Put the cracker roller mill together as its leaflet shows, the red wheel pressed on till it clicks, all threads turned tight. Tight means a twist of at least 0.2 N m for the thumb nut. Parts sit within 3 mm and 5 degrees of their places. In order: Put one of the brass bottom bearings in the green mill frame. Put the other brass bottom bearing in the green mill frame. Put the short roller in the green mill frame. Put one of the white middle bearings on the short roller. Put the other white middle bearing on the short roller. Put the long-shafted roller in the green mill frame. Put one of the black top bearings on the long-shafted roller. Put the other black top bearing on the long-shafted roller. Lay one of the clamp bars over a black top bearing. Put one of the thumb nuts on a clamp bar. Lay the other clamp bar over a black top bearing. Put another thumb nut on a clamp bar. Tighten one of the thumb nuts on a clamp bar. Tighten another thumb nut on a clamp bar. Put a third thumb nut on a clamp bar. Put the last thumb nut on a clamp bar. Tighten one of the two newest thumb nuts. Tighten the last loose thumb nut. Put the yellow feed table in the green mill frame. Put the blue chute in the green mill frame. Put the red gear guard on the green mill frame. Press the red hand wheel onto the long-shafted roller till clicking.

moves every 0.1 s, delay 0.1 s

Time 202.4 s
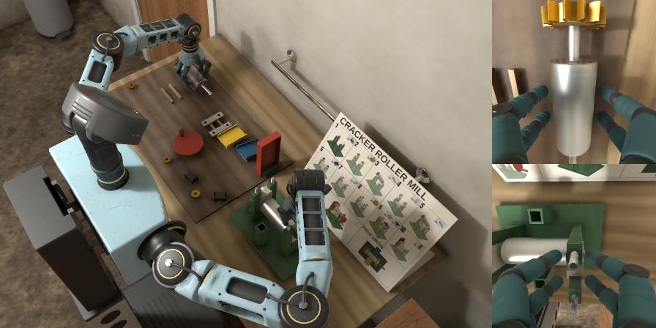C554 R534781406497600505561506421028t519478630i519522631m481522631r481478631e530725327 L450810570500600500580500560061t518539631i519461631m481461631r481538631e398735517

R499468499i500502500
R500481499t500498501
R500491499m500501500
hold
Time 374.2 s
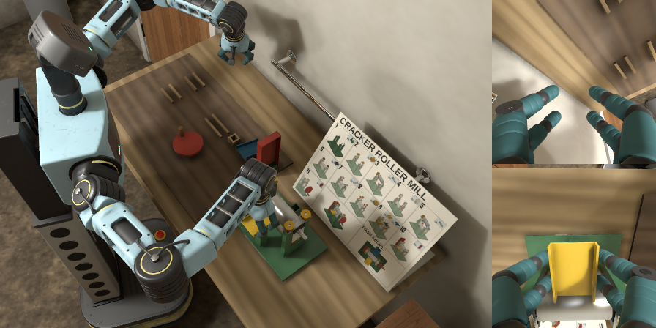C554 R509781408501600502439499579051t518466631i519533631m481533631r481467631e461721346 L491766548503594534401500510034t519525631i519475631m481475631r481525631e419716563

R499507501i501482496m501481496r501518496
R499503500i501482496m501481496r501518496
Ri501482496m501481496r501518496
R499500500i501482496m501481496r501518496
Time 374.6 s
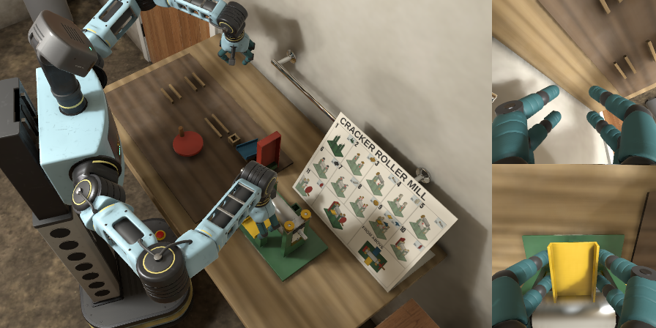C554 R509784408501600502439499579051t518466631i519533631m481533631r481467631e461721346 L491766548503594534401500510034t519525631i519475631m481475631r481525631e419716563

Ri501482496m501481496r501518496
Ri501482496m501481496r501518496
R499504500i501482496m501481496r501518496
R499513500i501482497m501481496r501518496
R499518500i501482497m501481496r501518496
R499517500i501482497m501481496r501518496
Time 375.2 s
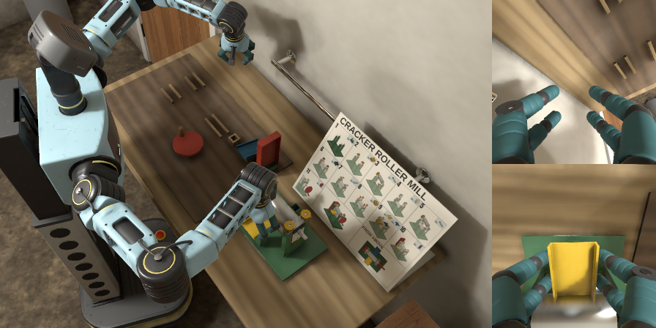C554 R509786408501600502439499579051t518466631i519533631m481533631r481467631e462722346 L491766549503594534401500510034t519525631i519475631m481475631r481525631e419716563

R499511501i501482496m501481496r501518496
Ri501482496m501482496r501518496
Ri501483496m501482496r501518496
hold
